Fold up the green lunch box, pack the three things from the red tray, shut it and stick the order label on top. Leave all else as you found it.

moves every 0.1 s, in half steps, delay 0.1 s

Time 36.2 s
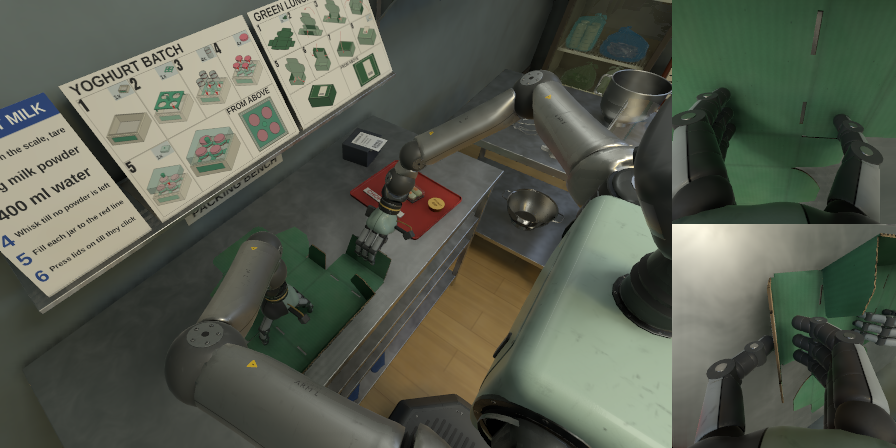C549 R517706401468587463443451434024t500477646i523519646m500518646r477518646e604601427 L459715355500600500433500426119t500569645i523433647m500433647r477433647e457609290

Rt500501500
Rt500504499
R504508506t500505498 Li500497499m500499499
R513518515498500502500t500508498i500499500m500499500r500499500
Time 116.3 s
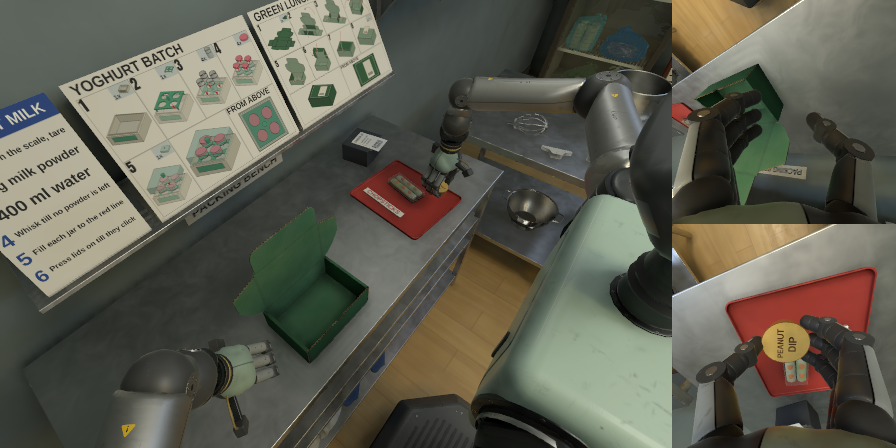C549 R574691456499600501418500443048t500468644i523527646m500534647r477527646e637600422 L453670309508593537407520470052t500536645i523466647m500466647r477466647e456586211

R459478460506454500500
R455488453506450500500e476490506
R451494447506448500500e468480508
R451496447506450500500e467484510
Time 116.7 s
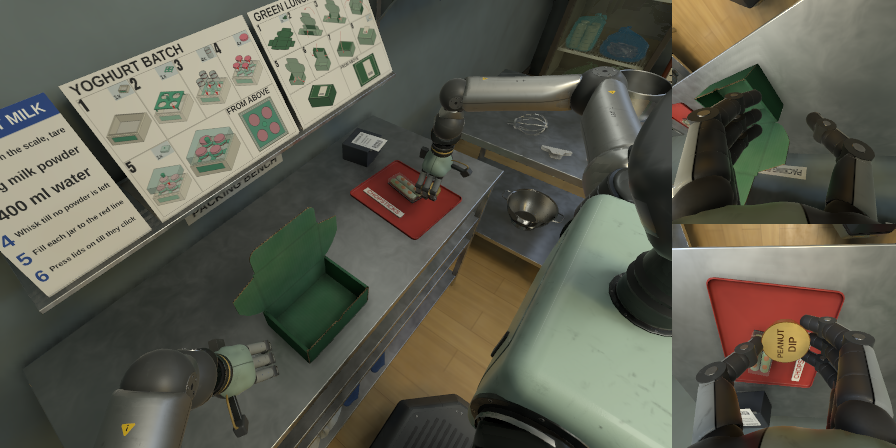C549 R564687445499600506448505415048t500468644i523527646m500534647r477527646e633597424 L453671309508593537407520470052t500536645i523466647m500466647r477466647e457586211

R449498447506450500500e465490510
R451500447506450500500e456492509
R451498449506450500500
R449496447506448500500
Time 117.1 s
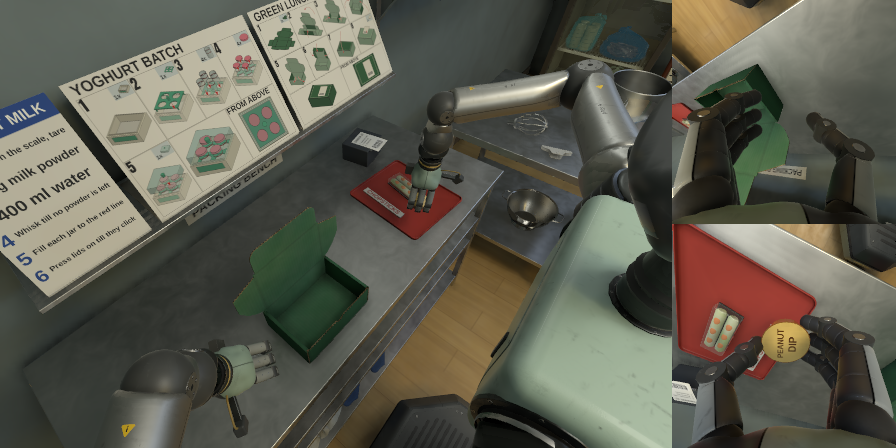C549 R552687434497599510484510402048t500468644i523527646m500534647r477527646e625595426 L453671309509593537407520470052t500536645i523466647m500466647r477466647e457586211

R451496447506450500500
R451498449506450500500
R451498449506450500500
R449498447506450500500
